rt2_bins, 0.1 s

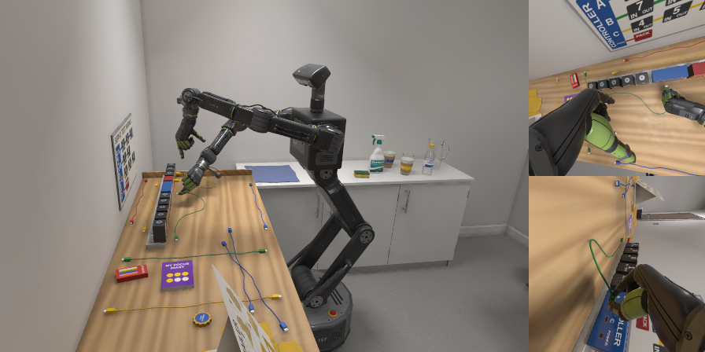R 647 -87 64, 76 4 -65, 0 100 6, 2, tips 15 34 124, 16 58 125, 6 45 62, -10 43 56, -22 42 51. L 604 64 325, -45 -19 -87, -80 -35 49, 71, tips 15 12 123, 15 -105 124, 6 -44 75, -10 -40 67, -21 -39 60. Base. Camera 709 1628 781, -25 -90 -35, -97 25 3

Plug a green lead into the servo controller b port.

0 129 128 127 127 127 130 255 128 128 128 128 128 128 128 128 128 128 128 128 128 128 128 128 128 128 128 128 128 66 128 128 128 128 128 128 128 128 128 128 128 128 128 128 128 128 128 128
